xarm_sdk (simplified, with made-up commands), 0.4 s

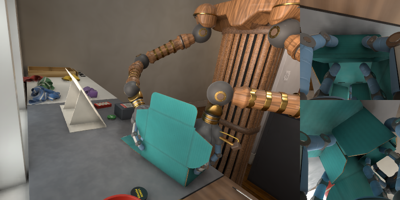R 609 58 915, -11 71 -70, -10 69 72, 93, tips 0 -53 178, 97 3 178, 0 60 179, -79 0 179. L 561 252 925, 4 -11 -99, 57 82 -7, 74, tips 0 47 179, 47 0 179, 0 -47 179, -47 0 179. Base. Camera 1061 598 1323, -57 -77 -29, -82 56 11
right.set_servo_cartesian([609.0, 58.0, 914.9, 134.0, -0.1, -171.4])
right.set_gripper_position(404)
right.move_thumb(0.0, -52.6, 178.2)
right.move_index(96.7, 2.7, 178.1)
right.move_middle(0.1, 59.9, 179.1)
right.move_ring(-78.6, -0.5, 178.6)
left.set_servo_cartesian([561.5, 252.3, 924.8, -175.9, 5.3, 145.8])
left.set_gripper_position(323)
left.move_thumb(0.0, 47.1, 178.6)
left.move_index(47.1, 0.1, 179.0)
left.move_middle(0.0, -46.7, 178.7)
left.move_ring(-46.8, -0.3, 178.8)
base.move(0.0, 0.0, 0.0)

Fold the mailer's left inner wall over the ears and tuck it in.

right.set_servo_cartesian([608.9, 57.6, 914.2, 133.9, 0.0, -171.4])
right.set_gripper_position(440)
right.move_thumb(0.0, -61.3, 180.0)
right.move_index(87.7, 2.7, 180.0)
right.move_middle(0.1, 60.4, 179.3)
right.move_ring(-75.7, -1.2, 179.0)
left.set_servo_cartesian([560.2, 256.2, 901.6, -180.8, 0.4, 145.6])
left.set_gripper_position(318)
left.move_thumb(0.0, 46.1, 179.6)
left.move_index(46.3, -0.3, 179.0)
left.move_middle(0.2, -46.7, 178.7)
left.move_ring(-47.3, -0.3, 178.8)
